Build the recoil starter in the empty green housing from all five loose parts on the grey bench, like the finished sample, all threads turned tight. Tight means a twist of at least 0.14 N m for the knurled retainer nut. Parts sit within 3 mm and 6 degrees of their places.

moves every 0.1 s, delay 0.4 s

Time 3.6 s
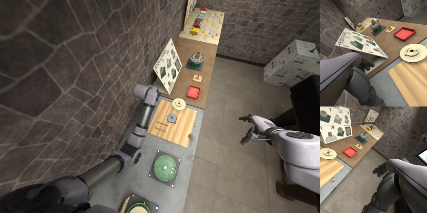C562 R596623285500600500536500593096t515488623i526605624m505606625r484606622l460602603e608519205 L487664357500600500464500407096t515512623i526395624m505394625r484394622l460398603e462643261

hold
R500498500 L500497500
R500491500e500491500 L500491500e500491500
R500483500e500482500 L500483500e500482500
R500475500e500476499 L500475501e500476500
R500473500e499475498 L500473500e501476501
R500475500e499476498 L500475500e501477501
R500477500e499477500 L500478500e500478500
R500477500e500477500 L500477500e500478500
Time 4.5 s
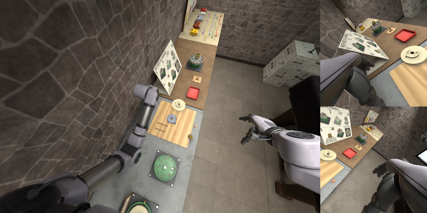C561 R595619285500600500537500593096t515488623i526605624m505606625r484606622l460602603e607517204 L487660358500600500464500407096t515512623i526395624m505394625r484394622l460398603e461641262

R500478500e500478500 L500478500e500478500
R500481500e501480502 L500481500e500478499
R500489500e502486504 L500489500e499483498
hold
hold
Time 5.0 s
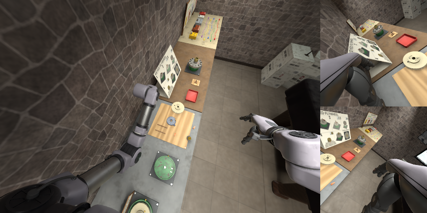C561 R598623288500600500537500593096t515488623i526605624m505606625r484606622l460602603e609521206 L489664360500600500464500407096t515512623i526395624m505394625r484394622l460398603e464645265

hold
L500499500
hold
B500499501
B499496505
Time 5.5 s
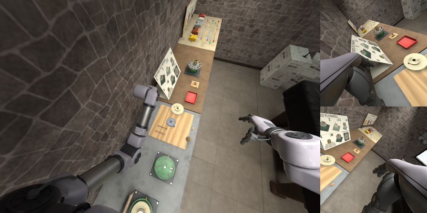C561 R597626290500600500536500593096t515488623i526605624m505606625r484606622l460602603e609522210 L488667362500600500464500407096t515512623i526395624m505394625r484394622l460398603e463645266

B498491512
B497486518
B496480525
B496476530
B495471537
B494466543
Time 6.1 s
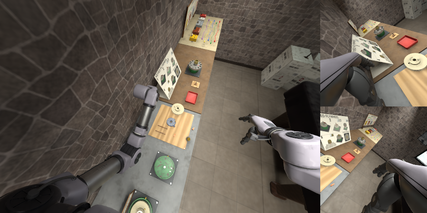C561 R597626290500600500536500593096t515488623i526605624m505606625r484606622l460602603e609522210 L487666362500600500465500406096t515512623i526395624m505394625r484394622l460398603e463645265

B494462548
B494458552
B493453558
B492450562
B492446568
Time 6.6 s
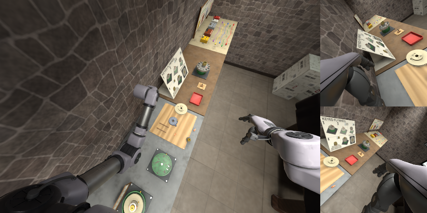C561 R599623284500600500534500594096t515488623i526605624m505606625r484606622l460602603e613519204 L489664354500600500466500406096t515512623i526395624m505394625r484394622l460398603e466643257

B492444571
B492440576
B492437580
B492434583
B491433584
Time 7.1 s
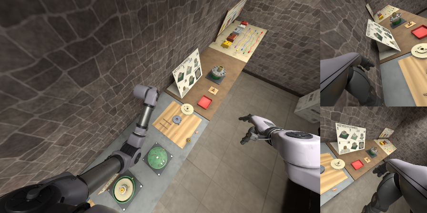C562 R597623286500600500534500594096t515488623i526605624m505606625r484606622l460602603e611519206 L486664355500600500467500406096t515512623i526395624m505394625r484394622l460398603e463643258

B491431586
B491430588
B491429589
B491429589
B491427592
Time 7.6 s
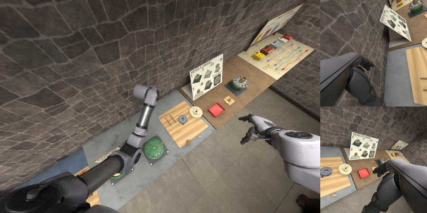C561 R600625288500600500534500594096t515488623i526605624m505606625r484606622l460602603e614520209 L489666357500600500466500406096t515512623i526395624m505394625r484394622l460398603e467644261

B491427592
B491429589
B491430588
B491432586
B492433584
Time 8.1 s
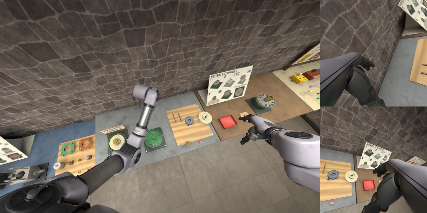C561 R598623286500600500533500594096t515488623i526605624m505606625r484606622l460602603e612518207 L486664354500600500467500406096t515512623i526395624m505394625r484394622l460398603e464642258

B492433584
B492435580
B491440576
B491442573
B492446569
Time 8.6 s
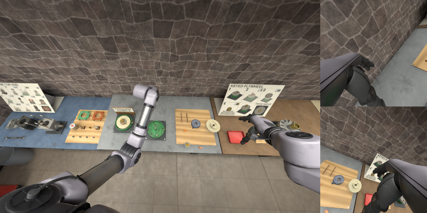C561 R600627288500600500533500595096t515488623i526605624m505606625r484606622l460602603e615523208 L489668355500600500468500405096t515512623i526395624m505394625r484394622l460398603e467647259

B493448566
B493452561
B493457554
B493461549
B494465543
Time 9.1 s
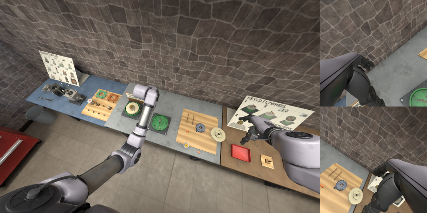C562 R601623283500600500534500594096t515488623i526605624m505606625r484606622l460602603e614519204 L490664353500600500466500406096t515512623i526395624m505394625r484394622l460398603e467643256

B495470538
B496474534
B496479527
B497484520
B498489514
